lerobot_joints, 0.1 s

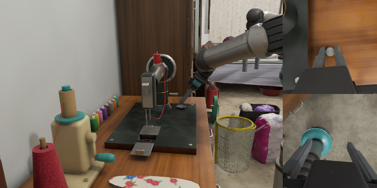R joints 90 49 -77 127 -81 101 -101, 310 -130 201, 0 0 -100, 0 -100 0, 80. L joints 72 4 -92 57 41 -86 106, 558 66 21, 40 42 -81, 72 -70 -1, 20. Torso joints 185. Camera -337 868 396, 82 -51 -27, -54 -84 -4
{"right_j1.pos": 90.4, "right_j2.pos": 49.4, "right_j3.pos": -76.5, "right_j4.pos": 127.2, "right_j5.pos": -81.3, "right_j6.pos": 100.8, "right_j7.pos": -101.4, "right_grip.pos": 100, "left_j1.pos": 71.5, "left_j2.pos": 3.5, "left_j3.pos": -92.5, "left_j4.pos": 57.0, "left_j5.pos": 41.5, "left_j6.pos": -86.5, "left_j7.pos": 106.0, "left_grip.pos": 25, "t1.pos": 184.7}

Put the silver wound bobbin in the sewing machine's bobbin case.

{"right_j1.pos": 90.4, "right_j2.pos": 49.5, "right_j3.pos": -76.5, "right_j4.pos": 127.2, "right_j5.pos": -81.3, "right_j6.pos": 100.8, "right_j7.pos": -101.4, "right_grip.pos": 100, "left_j1.pos": 71.8, "left_j2.pos": 3.8, "left_j3.pos": -92.3, "left_j4.pos": 57.8, "left_j5.pos": 41.6, "left_j6.pos": -87.0, "left_j7.pos": 106.2, "left_grip.pos": 22, "t1.pos": 184.7}
